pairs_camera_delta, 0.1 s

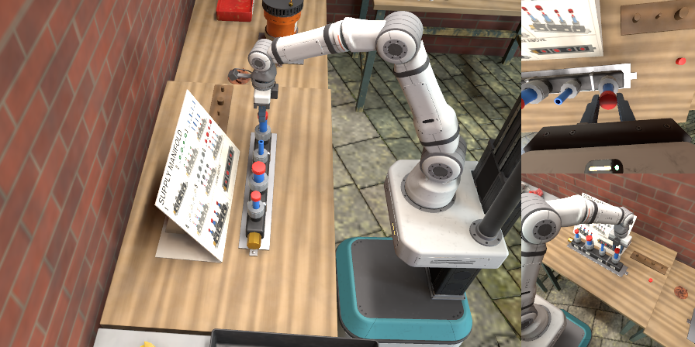R 6 -184 1560, -1 63 78, 6 -78 63, 31. Base. Camera 1276, 1 -63 -78

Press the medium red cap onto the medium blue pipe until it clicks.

position x=+1 y=+5 z=+6 grip=-9 | base forward=+0 left=+0 turn_left=+0.0
